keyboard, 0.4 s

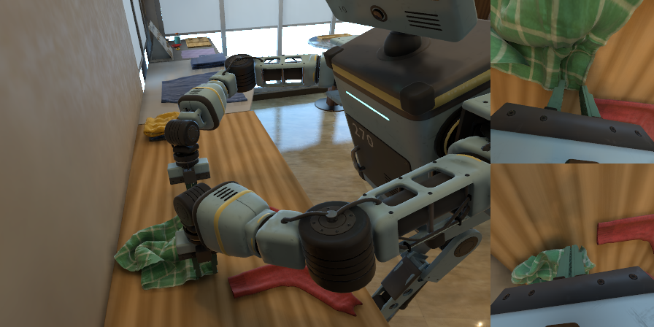R -170 570 680, 6 98 -19, 97 -1 22, 2. L -119 617 480, -1 100 0, 97 0 23, 28. Base. Camera 1445, -2 55 84, 100 4 0

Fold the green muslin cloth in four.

L> d1 f7 w1
